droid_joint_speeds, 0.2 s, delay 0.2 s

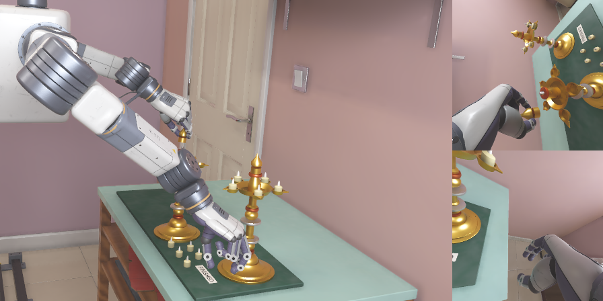R joints 79 98 -118 116 24 -40 87, 378 -521 933, 0 0 -100, 86 -50 0, 34, tips 15 22 124, 24 71 125, 6 72 126, -10 40 66, -21 39 60. L joints 72 15 -88 125 23 -99 34, 453 -31 1098, 49 37 -79, -60 80 0, 8, tips 15 -32 124, 16 -65 125, 7 -45 63, -10 -42 56, -22 -42 51. Torso joints 824. Base. Camera -83 -1474 1440, 41 88 -24, 91 -40 8

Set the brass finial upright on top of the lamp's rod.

[0.00, 0.00, 0.00, 0.01, 0.00, -0.01, 0.00, 0.65, 0.000, 0.000, 0.000, 0.000, 0.000, 0.000, 0.000, 0.000, 0.000, 0.000, 0.000, 0.000, 0.000, 0.000, 0.000, 0.09, -0.28, -0.13, -0.11, -0.06, -0.05, 0.04, 1.00, 0.000, 0.000, 0.000, 0.000, 0.000, 0.000, 0.000, 0.000, 0.000, 0.000, 0.000, 0.000, 0.000, 0.000, 0.000, -0.001, 0.000, 0.000, 0.00]
